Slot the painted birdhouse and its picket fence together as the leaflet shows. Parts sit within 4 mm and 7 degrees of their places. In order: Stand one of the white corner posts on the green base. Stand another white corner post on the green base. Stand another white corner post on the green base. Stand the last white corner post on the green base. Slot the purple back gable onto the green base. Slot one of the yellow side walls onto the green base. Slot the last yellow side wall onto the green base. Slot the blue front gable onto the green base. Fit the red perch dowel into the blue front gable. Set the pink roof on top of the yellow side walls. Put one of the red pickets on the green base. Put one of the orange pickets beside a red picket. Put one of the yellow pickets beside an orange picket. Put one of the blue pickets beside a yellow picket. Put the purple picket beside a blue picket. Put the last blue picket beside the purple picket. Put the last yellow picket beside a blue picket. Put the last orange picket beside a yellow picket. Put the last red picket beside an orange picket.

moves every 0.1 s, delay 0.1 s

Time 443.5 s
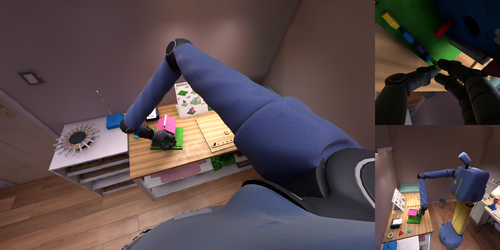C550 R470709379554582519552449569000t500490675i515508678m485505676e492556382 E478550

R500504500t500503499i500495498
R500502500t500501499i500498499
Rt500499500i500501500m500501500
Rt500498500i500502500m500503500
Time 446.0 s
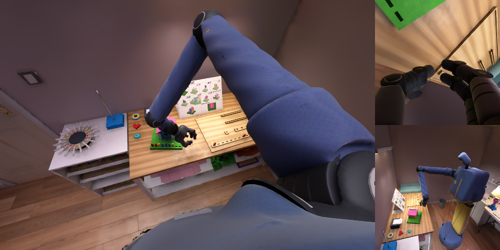C550 R507696381550583525539452579012t500482677i515517678m485516678e517538390 E478550

R561502502496491499500e562501509
R560506501497491499500e573513508
R558508501497492499500e574518504
R552509501498493499500e570519500
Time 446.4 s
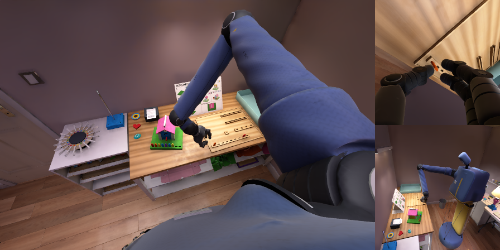C550 R534698382547584527527457586012t500482677i515517678m485516678e544539394 E478550

R537511501499495499500e552518497
R520512500e528517498
R507509499
R500501499
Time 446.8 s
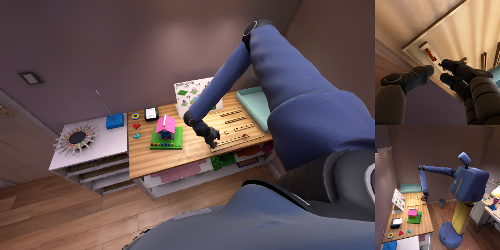C550 R547703383546584528522458588012t500482677i515517678m485516678e564545393 E478550

R499500498500500500500
hold
hold
R500504499
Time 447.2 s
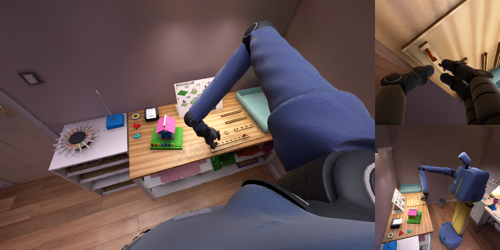C550 R548703383546584528522458588012t500482677i515517678m485516678e566546393 E478550

R499512498500499500500
R499515498e516526498
R499514499e519527497
R501510499
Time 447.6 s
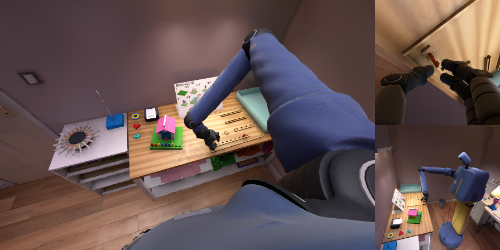C550 R548709383546584528521459589012t500482677i515517678m485516678e568552393 E478550

hold
hold
Rt500503500i500498500m500498500
Rt500505500i500495500m500496500
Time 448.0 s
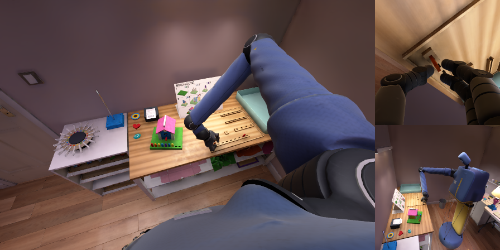C550 R548711383546584529521458588012t500482677i515517678m485516678e569556393 E478550

Rt500505500m500495500
Rt500505500i500495500m500495500
Rt500505500i500495500m500495500
Rt500505500i500495500m500495500
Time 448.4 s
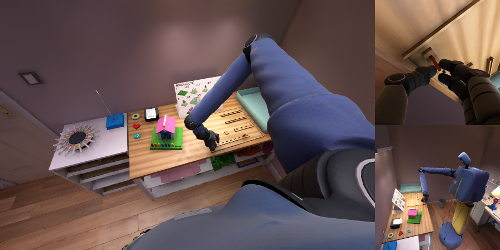C550 R548711383546584529521459588001t500488677i515511678m485511678e569556393 E478550

Rt500501500i500499500m500499500
Rt500503498i500497498m500499499
Rt500506497i500495497m500498498
Rt500507496i500494497m500497498
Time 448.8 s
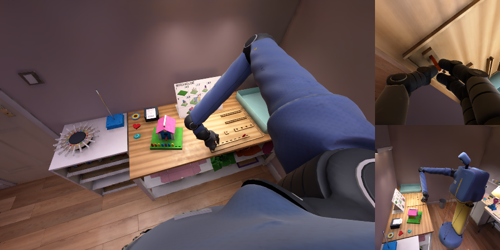C550 R548711383546584529521459588000t500490677i515510678m485508677e569556393 E478550

Rt500507497i500493498m500496499
hold
Rt500505498i500493497
Ri500492497m500498499
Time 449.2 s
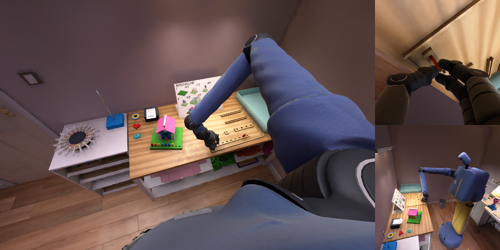C550 R548711383546584528521459588000t500492676i515510678m485506677e569556393 E478550

hold
R500498498
R500489498
R498479499
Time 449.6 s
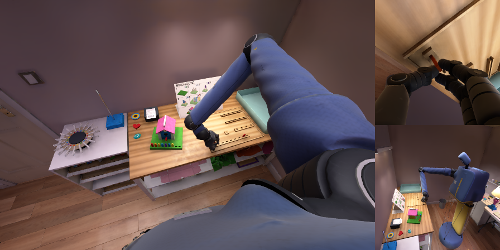C550 R548710382546584528521459588000t500492676i515510678m485505676e569556393 E478550

R484477498500502502500
R468483496500504504500
R453489496500506506500
R444494496500508508500
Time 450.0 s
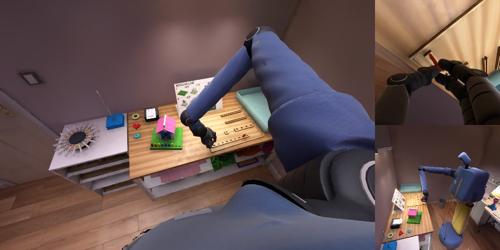C550 R538703382543586527527460588000t500492676i515510678m485505676e568550393 E478550

R441496495500509510500e482500503
R441496495501509511500e482500502
R442496495501509511500e484502502
R441497495501510511500e484506501
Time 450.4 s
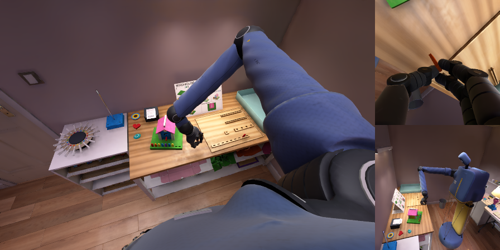C550 R513701380533592522544464582000t500492676i515510678m485505676e558550394 E478550

R442496495502510511500e482506500
R444496495503509511500e480506500
R454500495502506508500
R465505495501504505500
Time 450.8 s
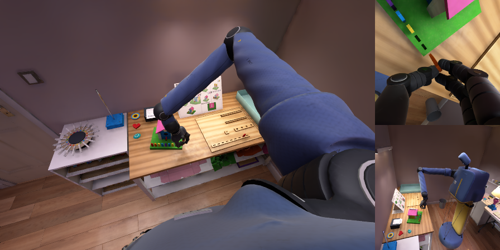C550 R488699379522595521560469574000t500492676i515510678m485505676e548549394 E478550

R479507498501502503500
R493511499
R499508499
hold
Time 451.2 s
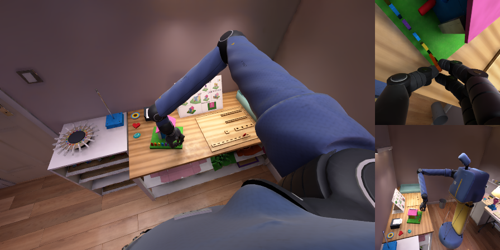C550 R481703378520596521563471572000t500492676i515510678m485505676e542554394 E478550

R500499499
hold
hold
R498501500499501500500
R496503501498503500500i500491496
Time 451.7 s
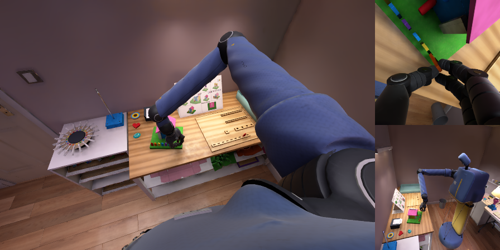C550 R481703378519596522563471572000t500492676i515510678m485505676e542554394 E478550

R497504500
R498503499
R499502499
R499501499
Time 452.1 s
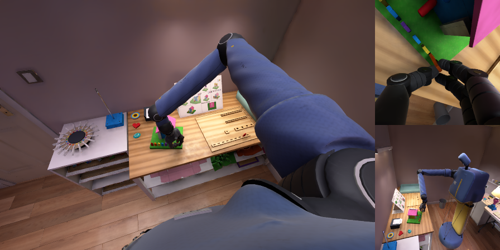C550 R480705379520596519565472571000t500492676i515510678m485505676e542556394 E478550

R499500499500501499500
R499500499500501496500
R496500500500501491500
R494500499500501488500e455503494
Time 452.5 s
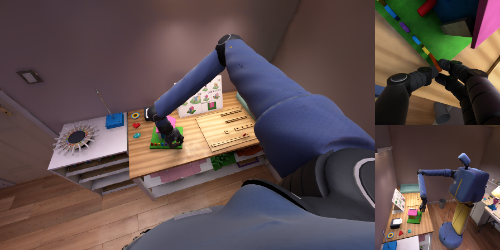C550 R480706379522596519565471571000t500492676i515510678m485505676e539557394 E478550

R492500499500501486500e444498491
R491500499500501485500e435495487
R492501499501501485500e435495484
R493499500501501487500e443495483
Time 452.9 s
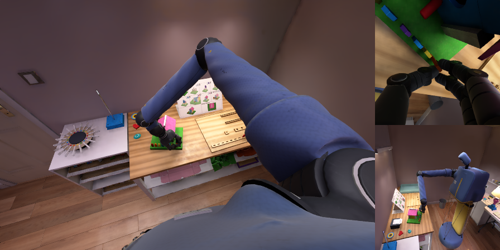C550 R478709379541590517559460570000t500492676i515510678m485505676e517558390 E478550

R495498500500501492500e463498488
Re484500494
hold
hold
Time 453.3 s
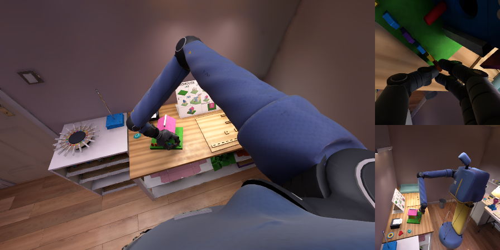C550 R477708379552584517554452569000t500492676i515510678m485505676e502555386 E478550

hold
hold
R499499498t500504499
hold
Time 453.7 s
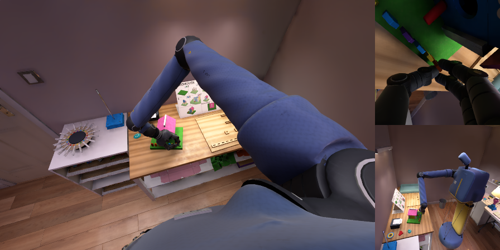C550 R476708379552584517554452569000t500492676i515510678m485505676e501555386 E478550

hold
hold
hold
hold
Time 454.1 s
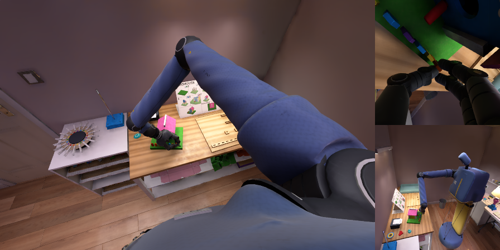C550 R476708379552584517554453569000t500491676i515510678m485505676e501555386 E478550

hold
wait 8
R499500499501501500500
R499502499501503500500
R499503499
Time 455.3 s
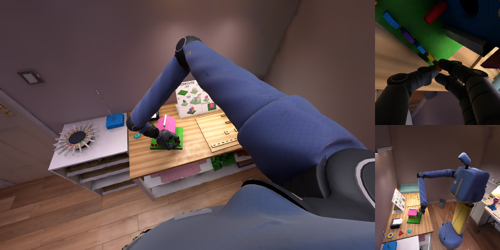C550 R476708379552584517555452569000t500491676i515509678m485505676e501556386 E478550

R499503500t500503499i500493497
R499502500t500501500i500498499m500499500
Rt500499500i500501500m500501500
Rt500498500i500502500m500502500
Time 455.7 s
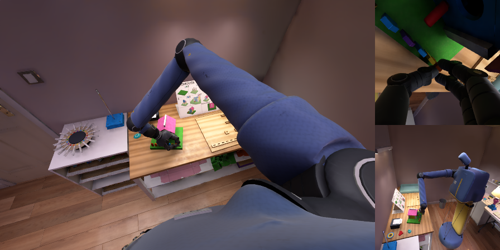C550 R476710379552584516556452568000t500491676i515510678m485505676e501557385 E478550

Rt500496500i500503500m500504500
Rt500496500i500504500m500505500
Rt500492500i500506500m500508501
Rt500494500i500504500m500507501
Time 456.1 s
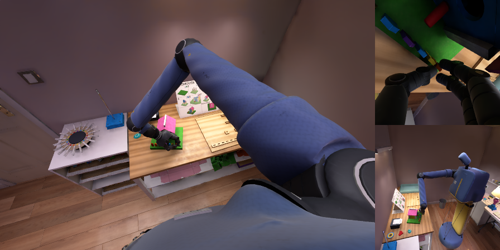C550 R476710379552584516556452568001t500487676i515513678m485509676e501557385 E478550

Rm500506501
Rm500503501
hold
hold
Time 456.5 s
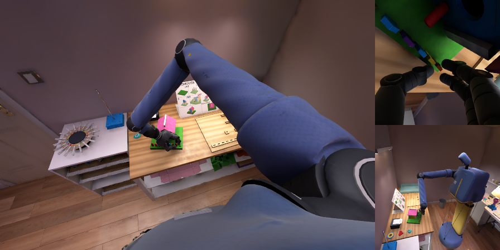C550 R476710379552584516556452568012t500482677i515517678m485516677e501557385 E478550

hold
hold
R500487498
R501474497
R510464499500503500500
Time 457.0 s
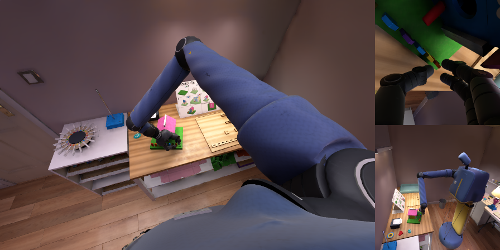C550 R476706379552584517556452567013t500482677i515517678m485516678e501556386 E478550

R521461502500507499500e510456503
R530467506499515499500e522462506
R535476508498523500500e541480511
R540485509498528500500e555496514
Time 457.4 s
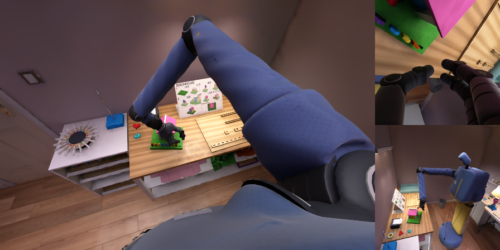C550 R486693381554584508566452558013t500482677i515517678m485516678e508540388 E478550

R540487510498529500500e557501512
R542489509498529500500e561501510
R543488510499529500500
R544489508499529500500
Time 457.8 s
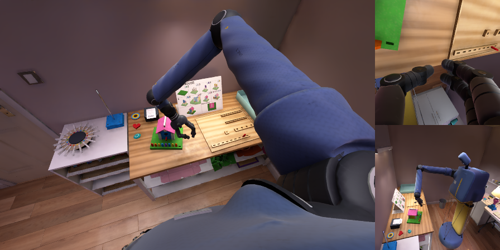C550 R503688384551584483585454526013t500482677i515517678m485516678e533538393 E478550

R545490509499528500500
R545492509499528501500
R544493509499528501500
R545495509499528501500e564505490
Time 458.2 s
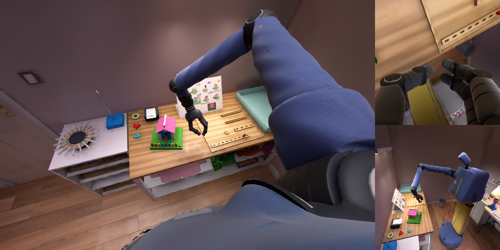C550 R523684388538585462589455489013t500482677i515517678m485516678e563538393 E478550

R544497509499528501500
R543499508499528501500
R545500508499528501500
R545502508500528501500
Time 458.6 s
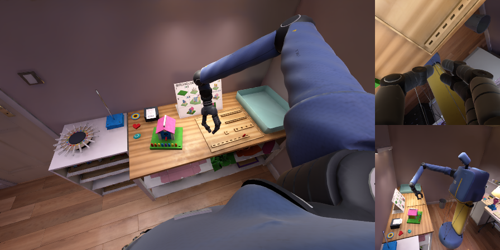C550 R541684392517584449577456454013t500482677i515517678m485516678e592541387 E478550

R544504507500528501500
R543506506500527501500
R541506507500526501500
R540507507501526501500
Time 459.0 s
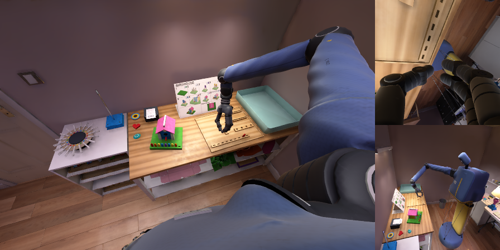C550 R560686396494584446552457427013t500482677i515517678m485516678e619546375 E478550

R542510506501527501500
R544511506501528501500
R545512506501529501500
R545512506501528501500
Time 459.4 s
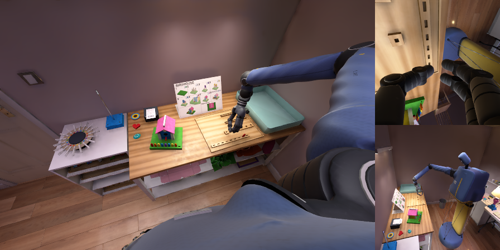C550 R578691400472584454519458411013t500482677i515517678m485516678e640552360 E478550

R546513507501528501500
R546513507501524501500
R546514507501519500500
R534515506501512500500
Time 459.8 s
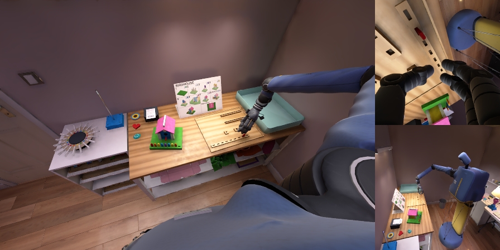C550 R598698404456584468485458411013t500482677i515517678m485516678e656557343 E478550

R519516503501505500500
R507511500e494503506
hold
hold
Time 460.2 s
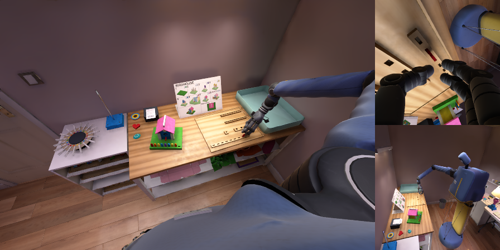C550 R605704405453584472478458412013t500482677i515517678m485516678e657559341 E478550

hold
hold
hold
hold
R498498500
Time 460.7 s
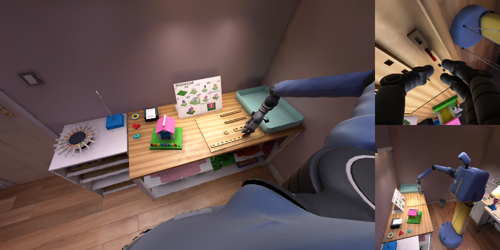C550 R605704405454584472478459412013t500482677i515517678m485516678e658559341 E478550

hold
hold
hold
R502505496505501501500
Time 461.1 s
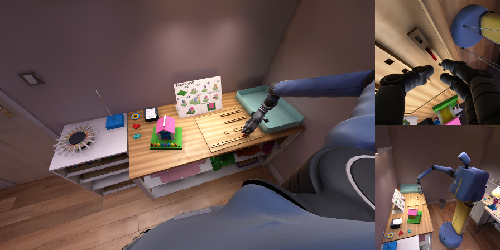C550 R605704405454584472478459412013t500482677i515517678m485516678e658559341 E478550

R503511495508501502500
R504514495506501501500
R501513498
R500508499501500500500
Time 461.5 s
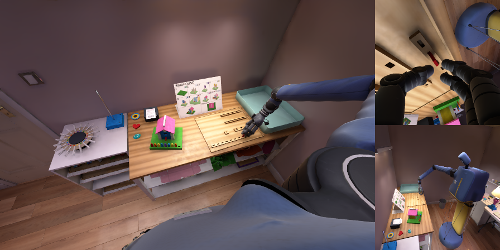C550 R606708405452585479478465409013t500482677i515517678m485516678e660560337 E478550

hold
hold
Rt500504500i500495500m500496500
Rt500505500i500494500m500495500
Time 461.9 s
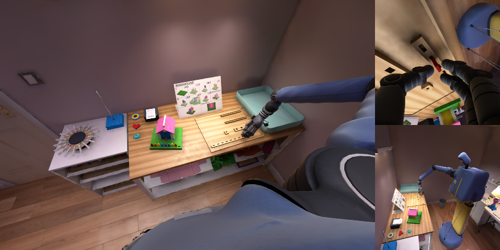C550 R606711404452585479478465409013t500482677i515517678m485516678e660561337 E478550

Rt500505500
Rt500505500i500494500m500495500
Rt500505500i500494500m500495500
Rt500505500m500495500
